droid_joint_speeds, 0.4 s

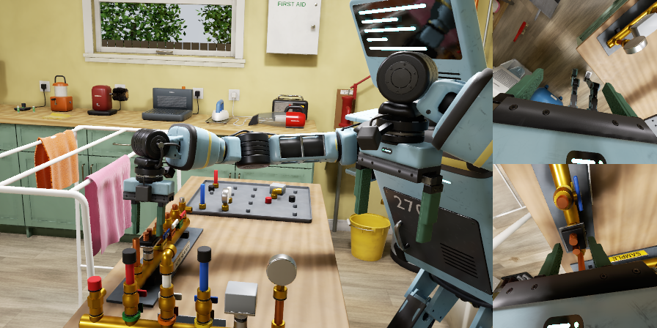R joints 112 29 -63 45 -106 95 142, 692 -331 134, 9 11 -99, -78 63 0, 48. L joints 133 39 -72 96 -75 116 -118, 487 209 323, 0 0 -100, 0 -100 0, 110. Torso joints 384. Base. Camera 984 629 556, -49 -84 -25, -87 50 4

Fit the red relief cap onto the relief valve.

[-0.05, 0.51, 0.10, 0.82, 0.14, 0.29, 0.32, 0.62, 0.00, 0.00, 0.00, 0.00, 0.00, 0.00, 0.00, 0.00, 0.000, 0.000, 0.000, 0.000]
